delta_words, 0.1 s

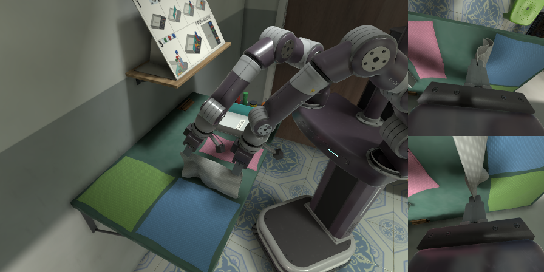R -66 599 637, -39 90 18, -46 -2 -89, 2. L 103 600 545, -21 97 8, -47 -3 -88, 2. Base. Camera 704, -1 64 77, 100 1 0

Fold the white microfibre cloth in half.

R right 6 down 10 away 11 tipnear 1 close 2 L right 6 down 11 away 10 tipaway 0 close 2 B500500500
